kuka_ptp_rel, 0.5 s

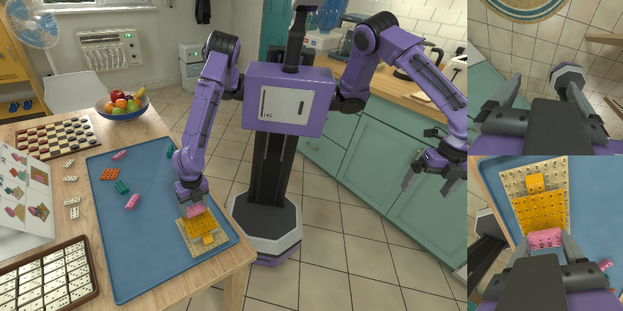R joints 138 -7 -8 101 29 -46 -43, 511 -261 72, 0 0 -100, 66 -75 0, 62. L joints 156 -12 -36 106 46 -73 -23, 442 407 240, 0 0 -100, 0 -100 0, 94. Torso joints 663. Base. Camera 1012 -56 720, -78 -12 -62, -18 98 3

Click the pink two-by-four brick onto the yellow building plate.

R: PTP_REL {A1 -2.19, A2 0.32, A3 0.13, A4 -0.51, A5 -0.39, A6 2.04, A7 -0.75}
R: GRIP(52.0)
